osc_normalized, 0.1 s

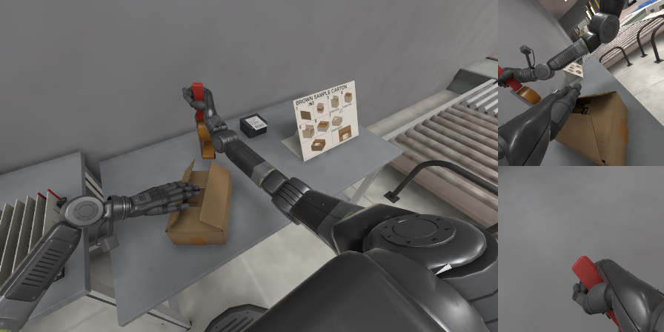R 728 -198 388, 73 64 23, 49 -73 48, 0, tips 27 51 114, 21 44 92, 6 32 77, -8 26 73, -22 24 71. L 445 -11 162, 0 -29 -96, -11 95 -29, 30, tips 55 -104 74, 26 -143 97, 4 -153 102, -18 -145 97, -40 -123 85. Base. Head -32 46. Camera 64 -43 701, 58 -37 -72, -53 -85 0

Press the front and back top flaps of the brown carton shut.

[0.000, 0.000, 0.000, 0.000, 0.000, 0.000, 1.00, 0.000, 0.000, 0.000, 0.000, 0.000, 0.000, 0.000, 0.000, 0.000, 0.000, 0.000, 0.000, 0.000, 0.000, 0.000, -0.014, -0.075, -0.056, -0.090, -0.007, -0.053, 0.39, 0.000, 0.000, 0.000, 0.000, 0.000, 0.000, 0.000, 0.000, 0.000, 0.000, 0.000, 0.000, 0.000, 0.000, 0.000, 0.000, 0.000, 0.000, 0.000, 0.000]
